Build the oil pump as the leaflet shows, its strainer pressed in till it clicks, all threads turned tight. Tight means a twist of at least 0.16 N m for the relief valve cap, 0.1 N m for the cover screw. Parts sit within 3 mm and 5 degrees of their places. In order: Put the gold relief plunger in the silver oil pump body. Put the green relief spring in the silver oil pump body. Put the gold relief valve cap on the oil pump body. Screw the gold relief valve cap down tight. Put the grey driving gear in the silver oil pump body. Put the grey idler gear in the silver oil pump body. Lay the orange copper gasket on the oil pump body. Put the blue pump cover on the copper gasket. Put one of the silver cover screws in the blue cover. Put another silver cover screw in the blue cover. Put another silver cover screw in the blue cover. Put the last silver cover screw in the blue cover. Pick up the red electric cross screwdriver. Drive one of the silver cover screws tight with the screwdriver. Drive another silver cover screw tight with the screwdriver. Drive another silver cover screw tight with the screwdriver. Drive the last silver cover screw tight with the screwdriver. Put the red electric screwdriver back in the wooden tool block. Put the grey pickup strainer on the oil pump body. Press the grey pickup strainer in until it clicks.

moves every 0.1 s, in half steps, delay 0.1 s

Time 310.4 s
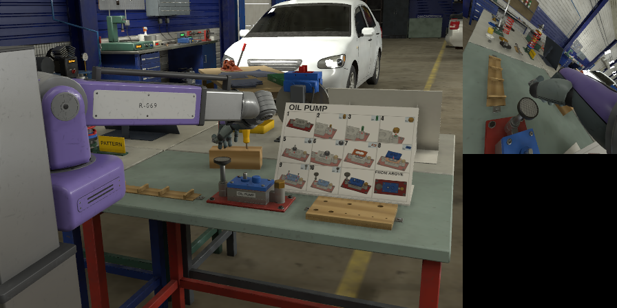C515 R492596633476594523453468583000t537565586i517559622m505546602r489546602l466552597e501554585

Rt490489498i500495499m501496493r501494490l509490485
Rt496497498i500496499m501497496r501496492l502497491
R498506499t498498499i500498499l501498495
R498522499i500497499m500499498
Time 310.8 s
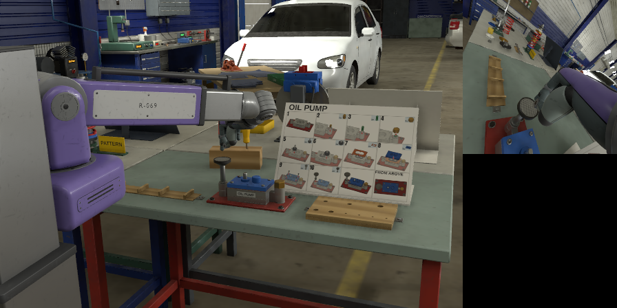C515 R492596633476594523453468583000t523546582i517552620m506537588r491532581l480533573e501554585

R500532500t499499499r500500498
R500530500t499499499i500499500
R500522500
R499518497t499500499
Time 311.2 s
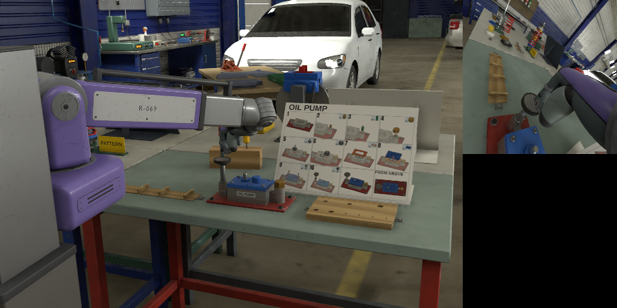C515 R492601633476594523453468583000t522545581i518550619m506536587r491531578l481532570e501558585

R499516497
R499514497
R500520500
R500526500
